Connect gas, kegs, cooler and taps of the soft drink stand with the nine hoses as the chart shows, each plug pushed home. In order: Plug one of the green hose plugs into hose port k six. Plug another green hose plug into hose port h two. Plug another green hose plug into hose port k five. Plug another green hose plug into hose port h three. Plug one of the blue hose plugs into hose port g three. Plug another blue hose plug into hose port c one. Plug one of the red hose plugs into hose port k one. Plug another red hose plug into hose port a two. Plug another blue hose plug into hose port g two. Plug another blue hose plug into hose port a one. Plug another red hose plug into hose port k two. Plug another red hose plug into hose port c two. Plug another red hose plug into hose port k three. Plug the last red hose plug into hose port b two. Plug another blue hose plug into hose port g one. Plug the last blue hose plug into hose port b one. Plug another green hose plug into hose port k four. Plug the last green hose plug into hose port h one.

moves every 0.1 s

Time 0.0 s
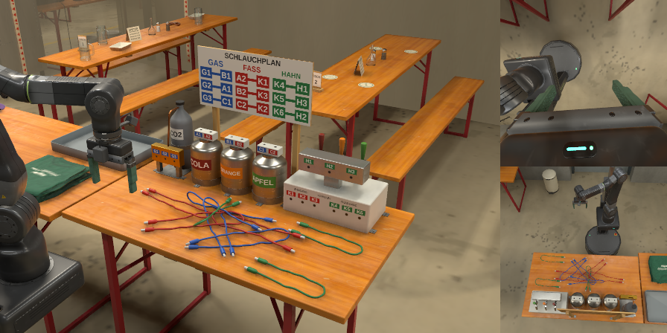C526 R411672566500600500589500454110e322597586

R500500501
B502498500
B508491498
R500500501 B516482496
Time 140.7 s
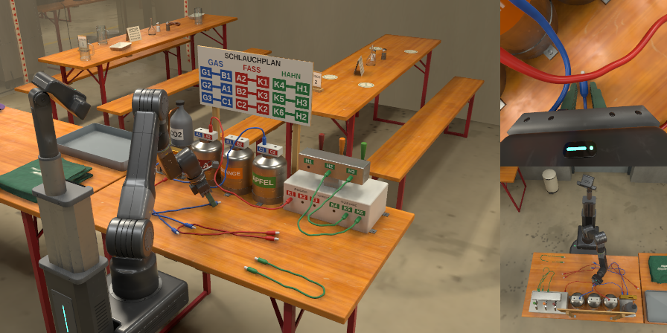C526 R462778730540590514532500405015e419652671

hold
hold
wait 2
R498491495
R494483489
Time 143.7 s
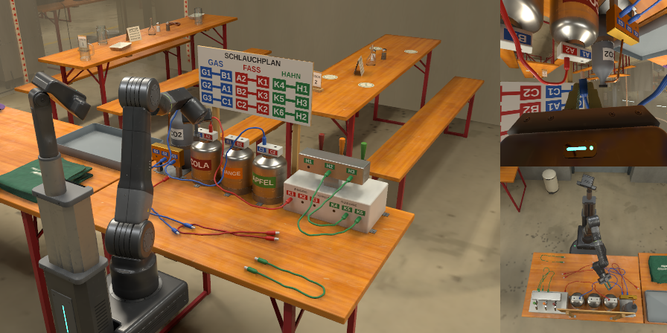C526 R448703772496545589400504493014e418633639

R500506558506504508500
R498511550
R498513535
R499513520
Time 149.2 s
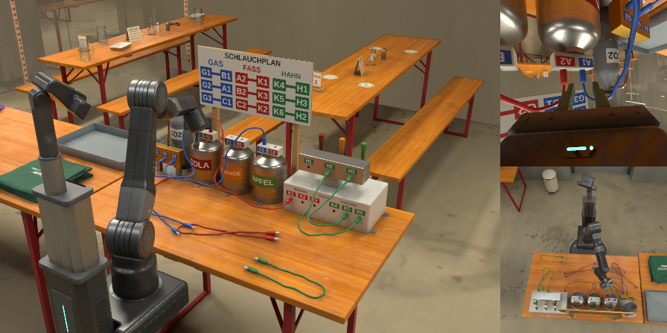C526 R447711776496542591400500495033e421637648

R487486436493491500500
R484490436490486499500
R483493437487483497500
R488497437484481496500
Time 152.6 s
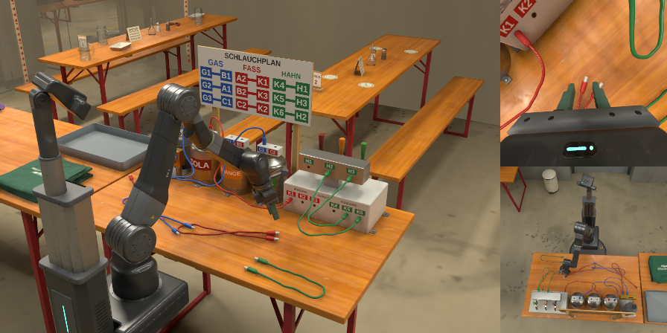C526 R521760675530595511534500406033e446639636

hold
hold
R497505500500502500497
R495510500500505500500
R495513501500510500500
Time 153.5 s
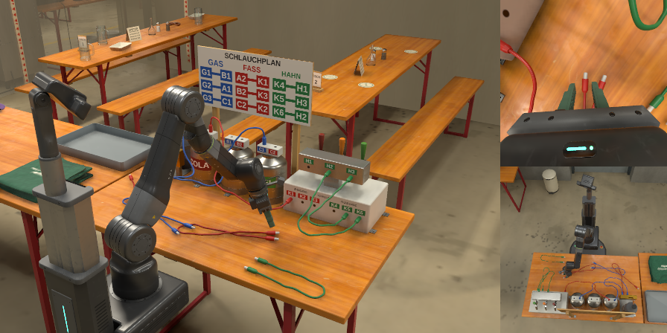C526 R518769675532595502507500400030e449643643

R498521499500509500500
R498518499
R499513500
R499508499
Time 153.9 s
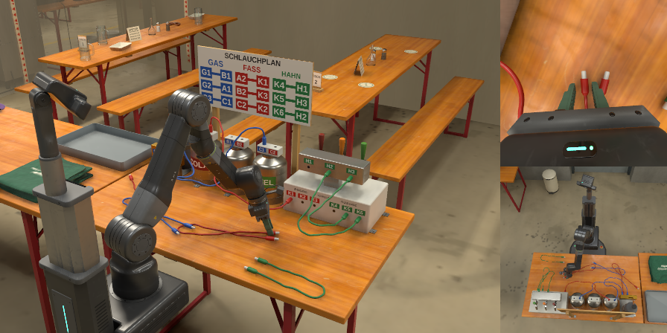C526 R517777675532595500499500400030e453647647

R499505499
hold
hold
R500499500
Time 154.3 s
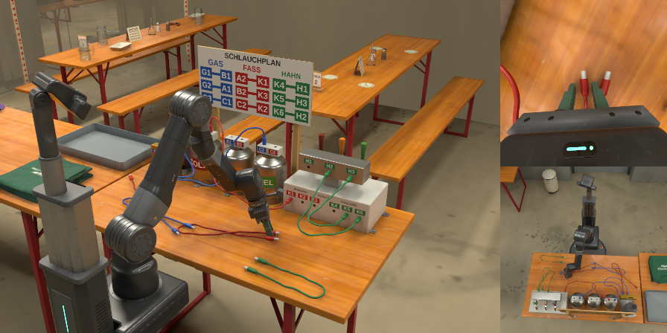C526 R517778675532595500500500400030e453648648

hold
R499499499500500499469
R499499499
hold
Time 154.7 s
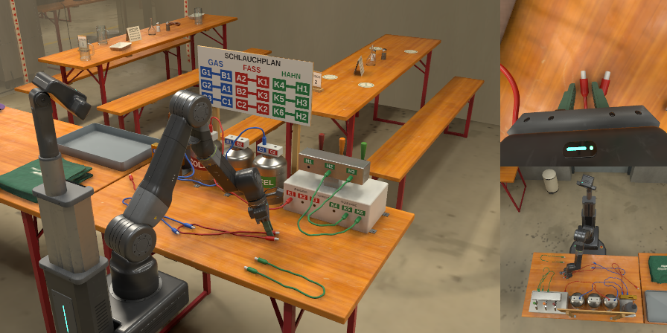C526 R517778675533594500500500400029e453648648

hold
hold
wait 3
R499487500
R497473501
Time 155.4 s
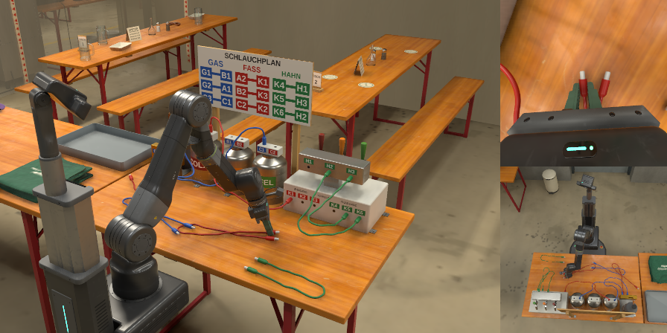C526 R517778675533594500500500400014e452647647

R493456502500498500500
R489444504500496500500
R482435508500494500500
R476431512500493498500
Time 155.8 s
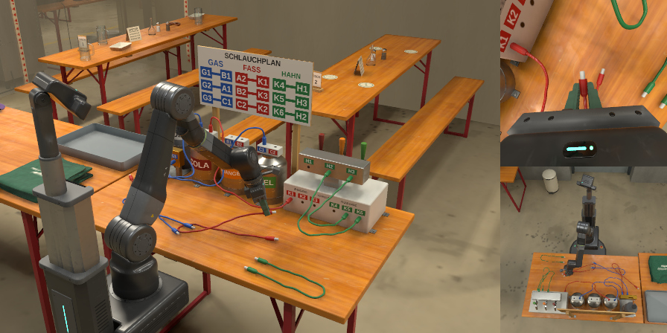C526 R513754677534594502505500400014e439636636

R471431515500492495500
R468432517501491493500
R466433519502491491500
R464435519502490489500
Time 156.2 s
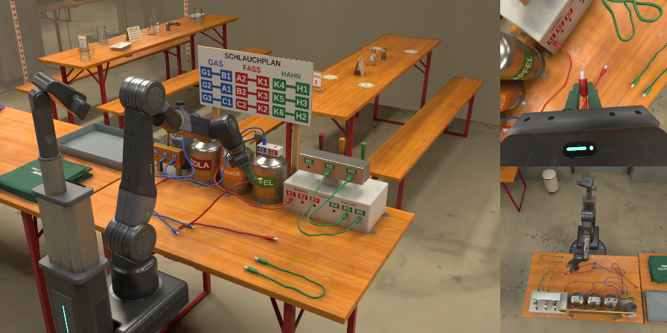C526 R500725684542590508517501402014e421628621

R463437520503490487500
R462438521504489486500
R461438523505489485500
R461439523506489485500
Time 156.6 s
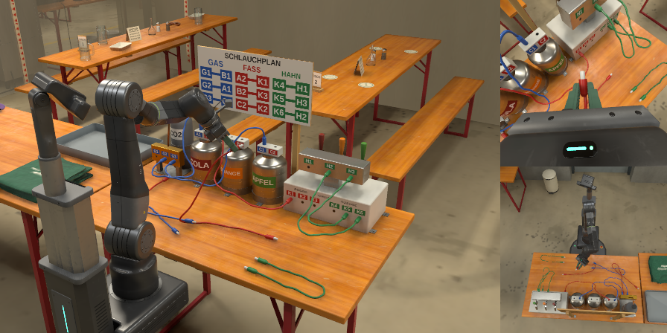C526 R486702692556581518531500405014e409626605

R460440524507488485500
R459440524507488486500
R458440525507488486500
R458440526508488487500
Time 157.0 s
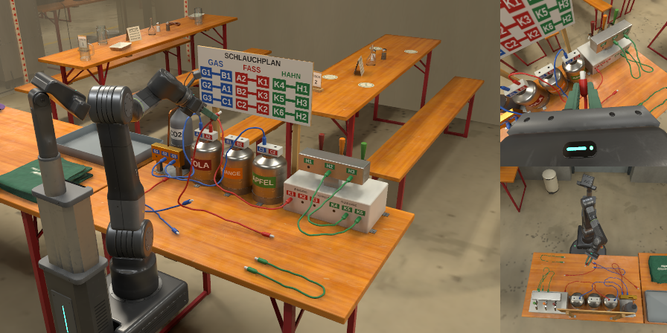C526 R469676703568565535546500411014e407626594

R457440526509488487500
R456441526509488488500
R455441526508488489500
R455440526508488490500
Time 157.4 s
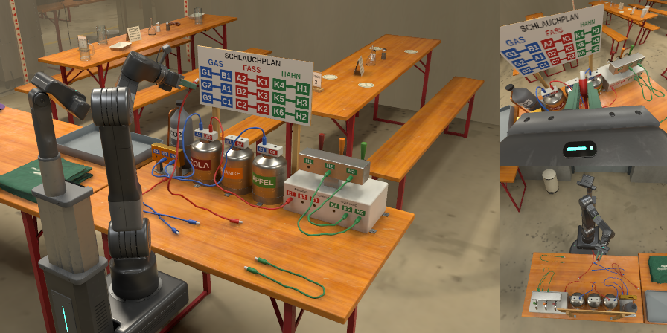C526 R448647715570545556562500422014e409626592

R455440526508489492500
R455440526507489493500
R457441526505489495500
R458441524504490496500
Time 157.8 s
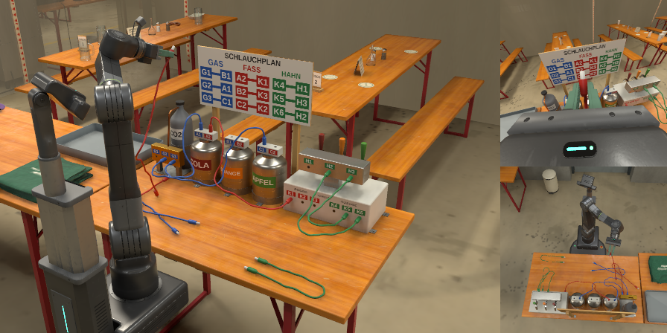C526 R428622726564532570574500433014e409625599

R461442522503491498500
R466443519502492499500
R477444514501492500500
R489448508501493500500
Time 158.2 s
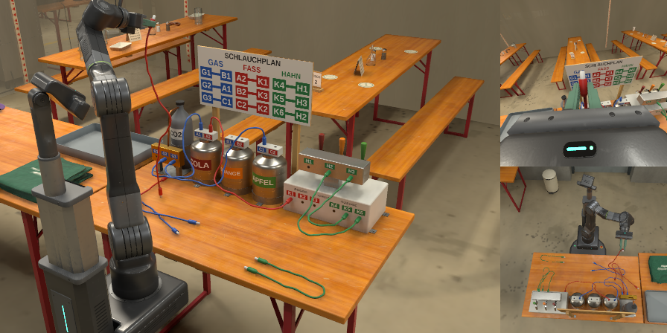C526 R414597734555529578581500442014e403626613

R510462498501494499500
R530482489501496499500
R545505480501498500500
R550527477
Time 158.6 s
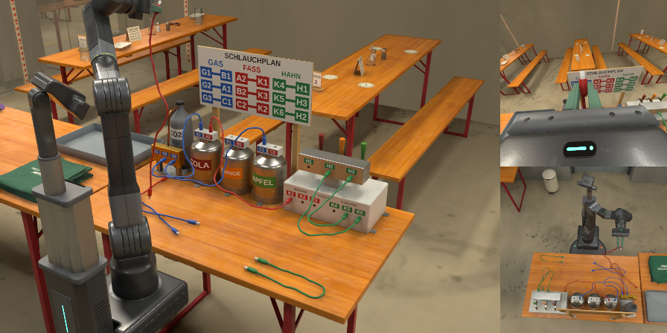C526 R421588732551528581585500447014e405626610

R550540477
R549546477
R548550477499500501500
R548552478498500501500
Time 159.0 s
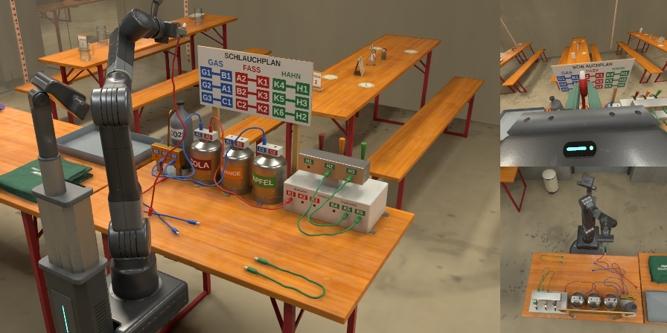C526 R442605722550528582585500448014e409626589

R547554479497500501500
R546556479495501502500
R545558479493501504500
R544558480492501505500
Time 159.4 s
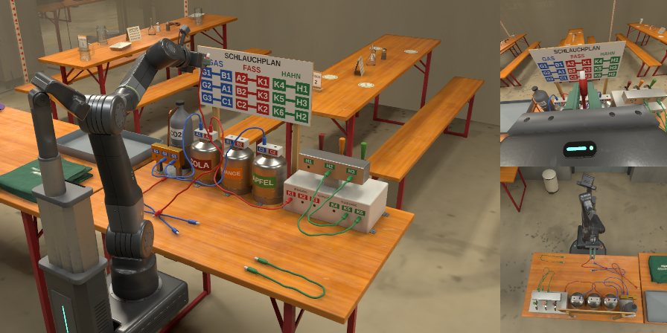C526 R465632712549535580585500448014e404627581

R543558481490500506500
R541559482489500506500
R540559483488501507500
R539560483486501508500
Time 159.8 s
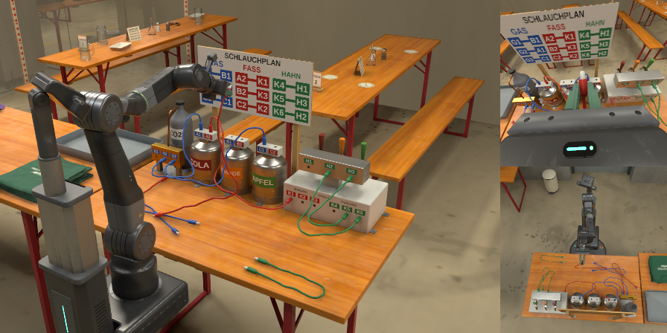C526 R480654704546548575585500448014e401627586

R539562483485500508500
R539563482485500509500
R539564482485501509500
R538565483484501509500
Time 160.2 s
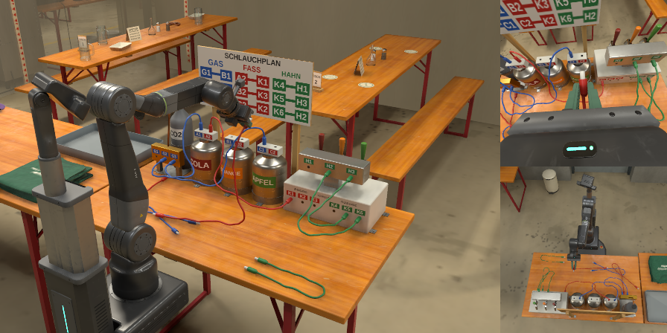C526 R497681697538568563585501448014e408625601

R536567484484500509500
R535566485484500509500
R535566486485500508500
R534567488487500508500
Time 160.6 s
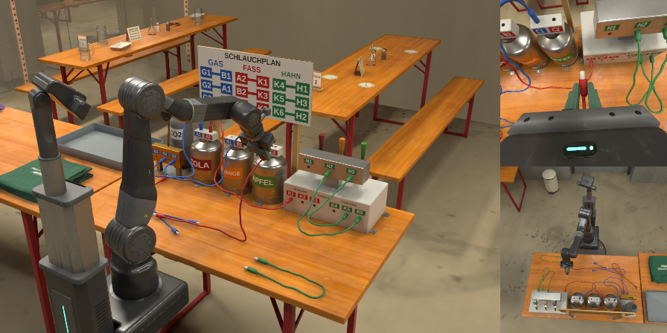C526 R515713689526586543585500448014e426628618

R533568490489500507500
R531568492490501505500
R530568498492501503500
R529566504495500502500
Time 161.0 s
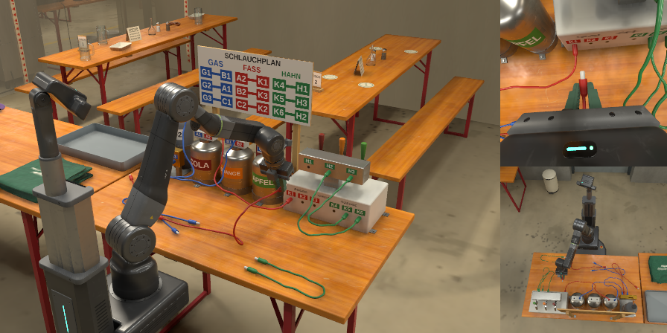C526 R529743687518594530585500447014e448638633

R528558513497500501500
R525546520
R519530522
R513516519
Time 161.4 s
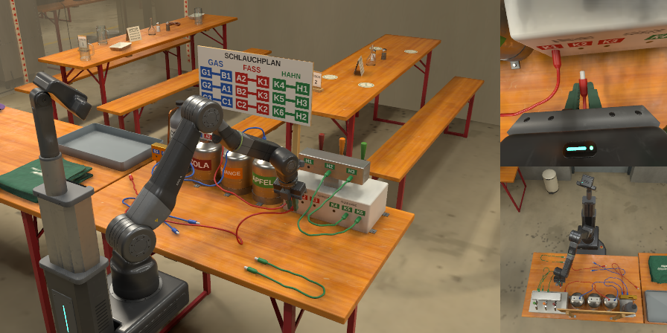C526 R540764693517595527585500448014e463652645

R507505511
hold
hold
R499499500
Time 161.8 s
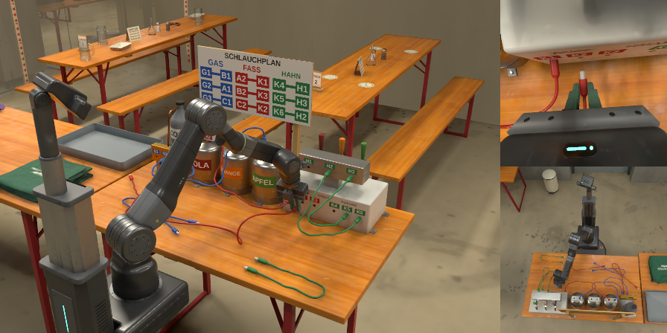C526 R542765696517595527585500447014e465654647

hold
hold
hold
R501499505
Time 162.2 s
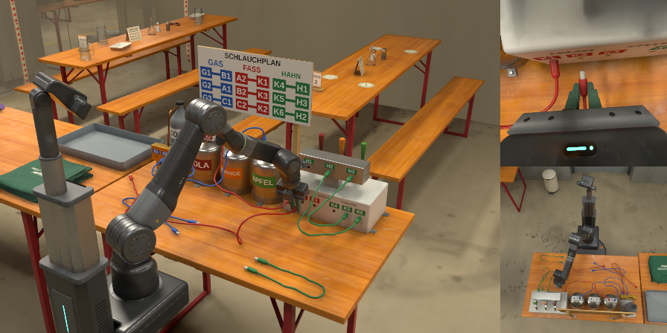C526 R542765696517595527585500447014e465654647

R503499509
R504499510
R504498509501500500500
R504498508
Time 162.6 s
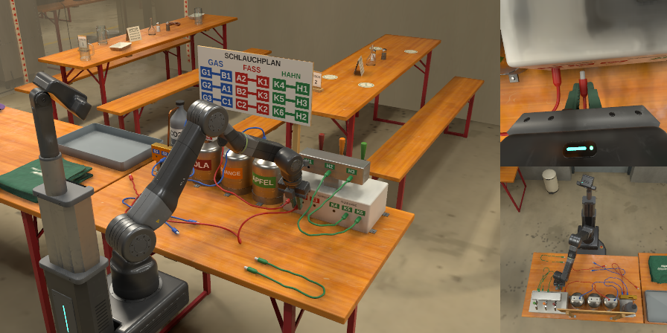C526 R544765700517595528585500447014e466656649

R504499507501500499500
R503500507501500499500
R503499507
R503499507501500499500
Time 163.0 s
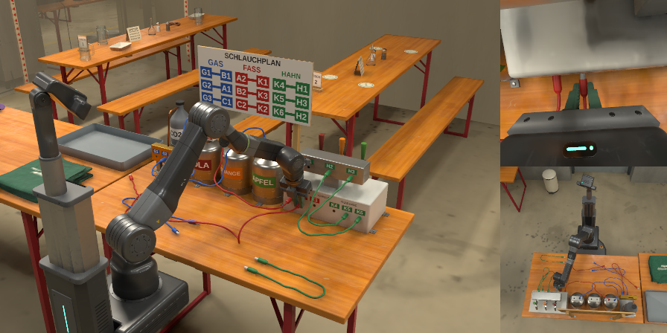C526 R545766703517594528585500447014e467658650

R504499509
R504499509
R505499511
R506499512
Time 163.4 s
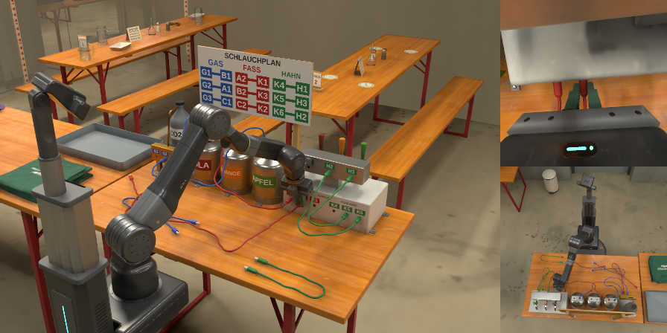C526 R547766705517594528585500447014e468660652

R505499510
R505499510503500498500
hold
hold
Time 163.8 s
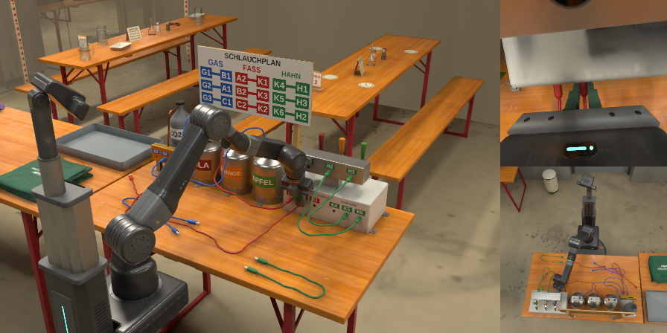C526 R547765705517595527585500447014e468660652

R503499506503500498500
R501499503502500499500
R499499500501500499500
R497499498
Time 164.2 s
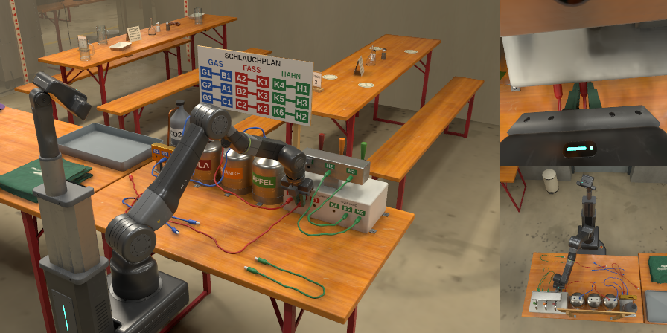C526 R547765705517595527585500447014e468659652

R497499498500499500500
hold
hold
R497499499500500500515
hold
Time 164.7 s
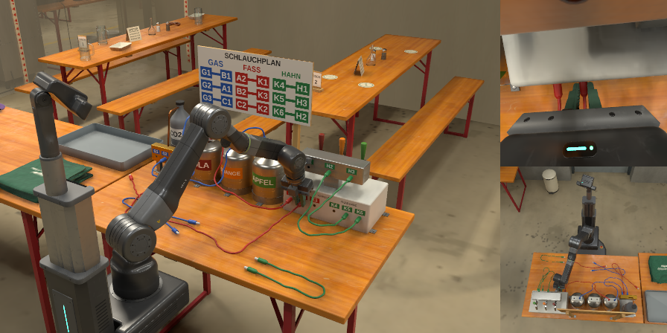C526 R547765705518594528585500448014e468659651

hold
R497499498500500501500
hold
hold
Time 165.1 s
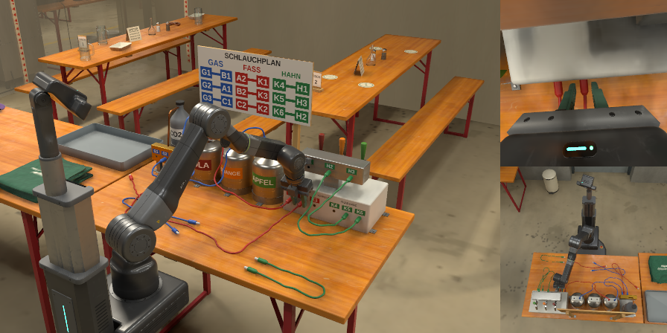C526 R546765704517595528585500447029e467659651

hold
hold
R497486496500500500505
R494472491
R489458484
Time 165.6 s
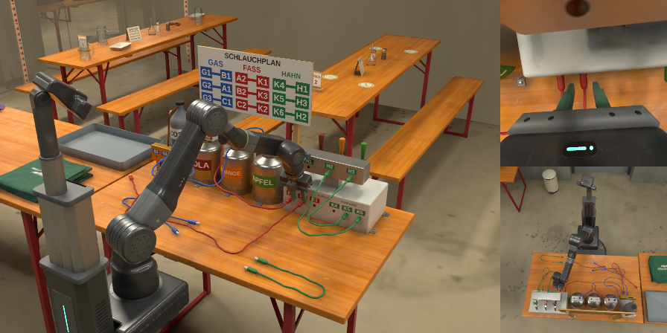C526 R545758702517595528585500447034e465656649

R483452478
R471454471500499500500
R460461466500497500500
R451469466499492501500
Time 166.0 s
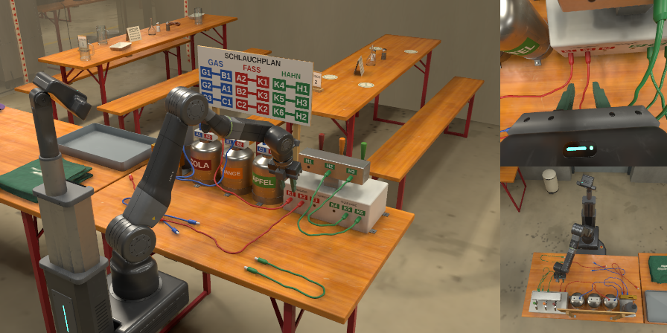C526 R534742691517594528586500449034e452641636

R445474470499486501500
R440478476499483501500
R436480481499481501500
R434483485499479502500
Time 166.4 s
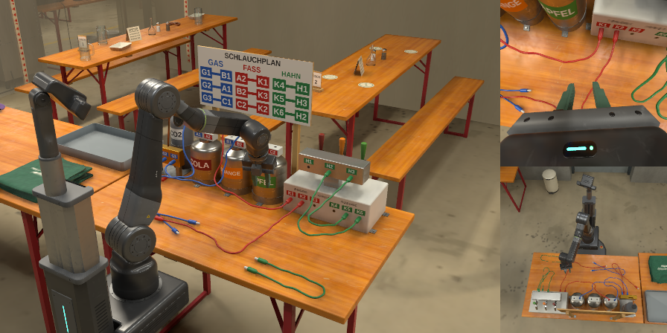C526 R506731680508595531596500473034e433631623

R434485488500478502500
R433487493500477502500
R433488496500476501500
R433490500501476501500
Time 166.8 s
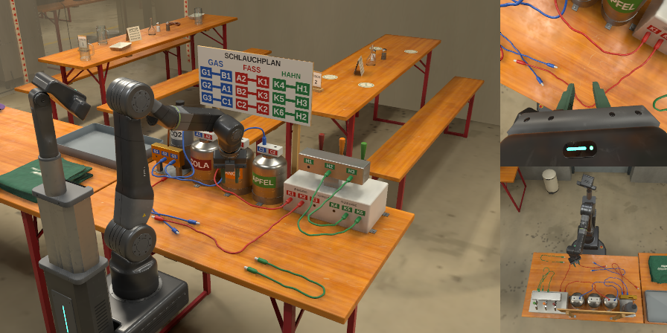C526 R478725677496595532600501507034e417626610

R433492502501475502500
R432495505501475502500
R433498507501475502500
R434500510502475502500
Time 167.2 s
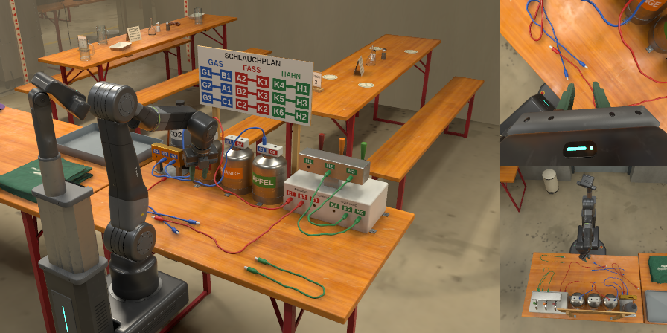C526 R450724680484594529591503541034e407625600

R435503513502476502500
R435507516502476502500
R437511519502477502500
R440518522503478502500
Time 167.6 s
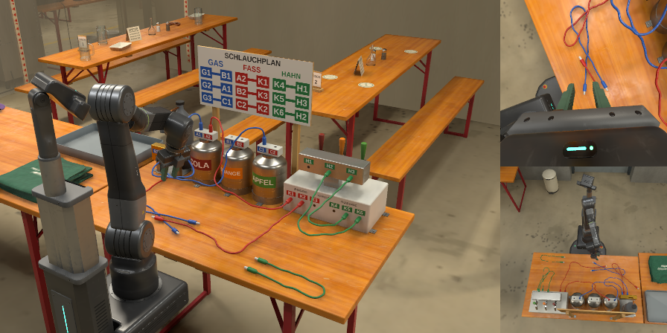C526 R423727687473593525572502569034e407625598

R443525525503478503500
R451534528503479503500
R460542530503481502500
R474548528502484502500
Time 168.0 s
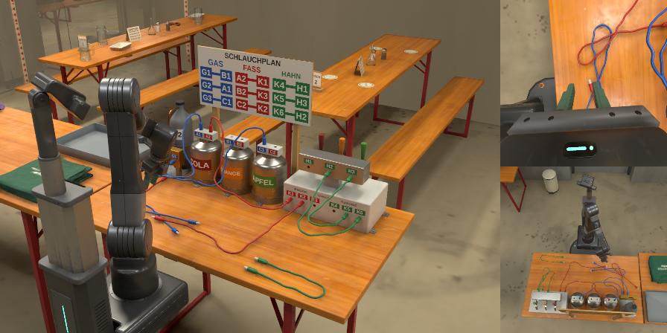C526 R404743699464592519549501587034e409627616

R486549524502486502500
R496543518502490502500
R500532512502494501500
R502517506501497500500
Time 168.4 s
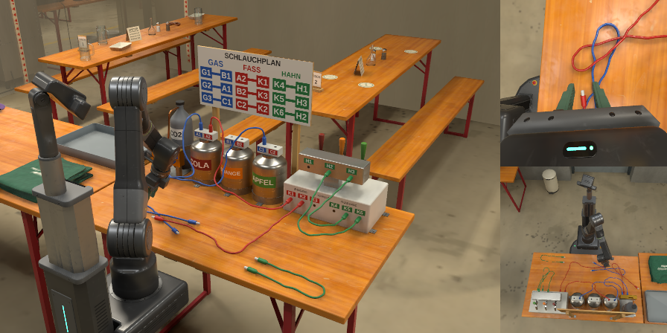C526 R402759705460591515537500593034e410632638

R501506501
hold
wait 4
R501499499
hold
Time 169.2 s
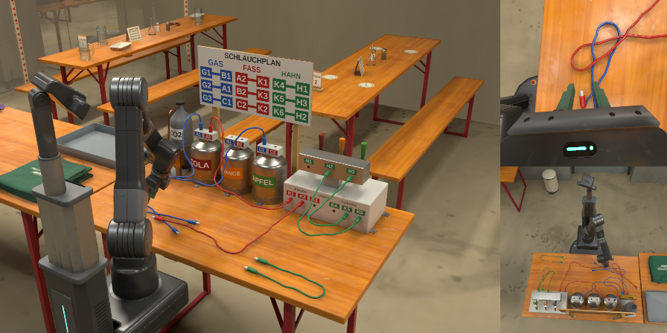C526 R403759706461591515537500593034e410633640

hold
hold
R506505496500500500492
R513511491501499500500
R518517488501498500500
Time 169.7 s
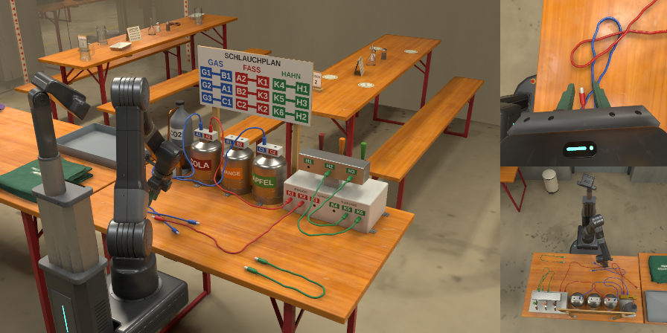C526 R405762704461591516536500593034e411633641

R518519487500498500500
R513522490
R508523494500499500500
R503520497
